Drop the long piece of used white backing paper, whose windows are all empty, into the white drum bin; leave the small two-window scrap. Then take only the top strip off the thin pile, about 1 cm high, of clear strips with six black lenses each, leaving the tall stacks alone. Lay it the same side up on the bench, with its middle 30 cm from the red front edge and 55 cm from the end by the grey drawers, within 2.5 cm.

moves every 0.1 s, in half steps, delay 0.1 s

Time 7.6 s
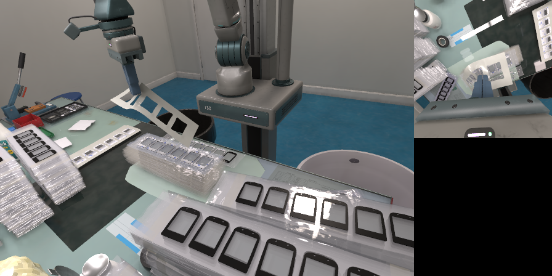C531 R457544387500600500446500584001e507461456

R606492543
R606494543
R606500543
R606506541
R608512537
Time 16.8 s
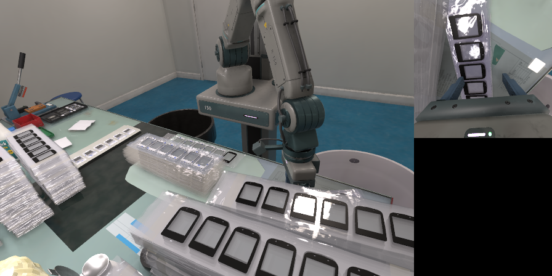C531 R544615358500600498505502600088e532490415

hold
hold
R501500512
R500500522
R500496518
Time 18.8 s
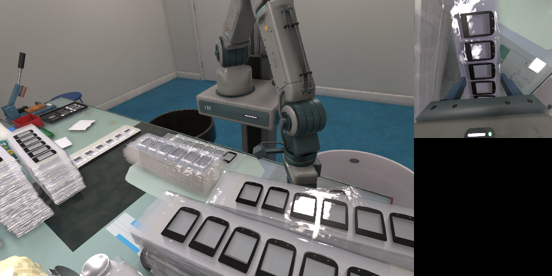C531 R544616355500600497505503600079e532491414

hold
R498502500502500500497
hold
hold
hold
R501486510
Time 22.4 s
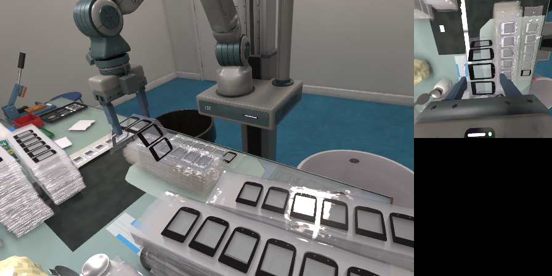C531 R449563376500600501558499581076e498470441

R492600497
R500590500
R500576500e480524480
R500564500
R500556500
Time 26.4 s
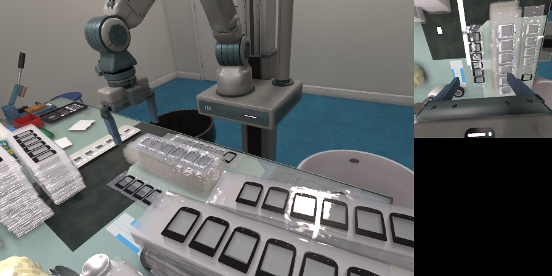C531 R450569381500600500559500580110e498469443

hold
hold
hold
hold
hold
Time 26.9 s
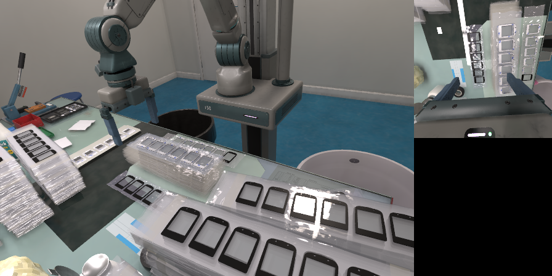C531 R450569381500600500559500580110e498469442

done
